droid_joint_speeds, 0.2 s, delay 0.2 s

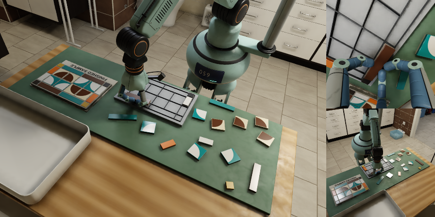R joints 19 34 92 4 50 -22, 475 -174 888, -7 2 -100, 100 0 -7, 19, tips 0 -24 133, 11 10 130, -10 10 130. Torso joints 260. Base. Camera 1032 128 1516, -65 -23 -72, -42 90 9

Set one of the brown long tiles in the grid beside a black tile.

[0.02, 0.02, -0.04, 0.00, 0.02, -0.02, 0.97, 0.000, 0.000, 0.000, 0.000, 0.000, 0.000, 0.000, 0.000, 0.000, 0.000, 0.000, 0.000, 0.00]
